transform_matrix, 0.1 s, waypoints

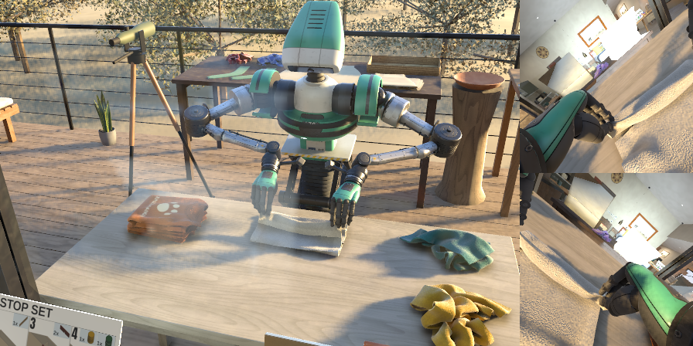R 505 -57 877, 38 3 -93, 92 8 38, 0, tips 13 37 124, 21 53 126, 3 52 125, -13 47 122, -27 49 109. L 524 176 880, 36 -8 -93, -91 18 -37, 0, tips 14 -39 124, 22 -51 126, 3 -48 126, -12 -47 122, -27 -49 109. Base. Camera 1860 401 1733, -84 -30 -45, -32 95 -4
right matrix: -0.082 0.923 0.377 0.505 0.997 0.078 0.026 -0.057 -0.006 0.377 -0.926 0.877; gripper: 0.000; thumb: 0.013 0.037 0.124; index: 0.021 0.053 0.126; middle: 0.003 0.052 0.125; ring: -0.013 0.047 0.122; little: -0.027 0.049 0.109
left matrix: -0.197 -0.912 0.361 0.524 -0.980 0.180 -0.080 0.176 0.008 -0.369 -0.929 0.880; gripper: 0.000; thumb: 0.014 -0.039 0.124; index: 0.022 -0.051 0.126; middle: 0.003 -0.048 0.126; ring: -0.012 -0.047 0.122; little: -0.027 -0.049 0.109
base: 0.000 0.000 0.000

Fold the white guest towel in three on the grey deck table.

right matrix: -0.093 0.923 0.372 0.494 0.996 0.088 0.030 -0.055 -0.005 0.373 -0.928 0.867; thumb: 0.021 0.078 0.102; index: 0.019 0.030 0.114; middle: 0.005 0.041 0.119
left matrix: -0.197 -0.912 0.361 0.509 -0.980 0.180 -0.080 0.176 0.008 -0.369 -0.929 0.870; thumb: 0.020 -0.076 0.104; index: 0.018 -0.026 0.113; middle: 0.006 -0.036 0.118
base: 0.001 0.000 0.000
